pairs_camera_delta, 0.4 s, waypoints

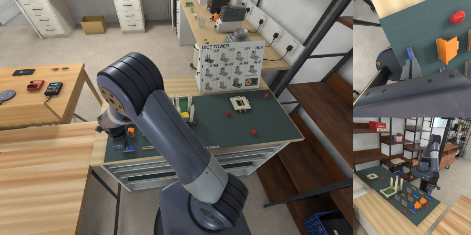R -247 142 756, 1 60 80, -12 -80 59, 4. Base. Camera 747, 0 -60 -80

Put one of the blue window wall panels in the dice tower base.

position x=+2 y=-10 z=-11 rotation rx=+0.0 ry=-0.1 rz=+0.0 grip=-3 | base forward=+0 left=+0 turn_left=+0.0
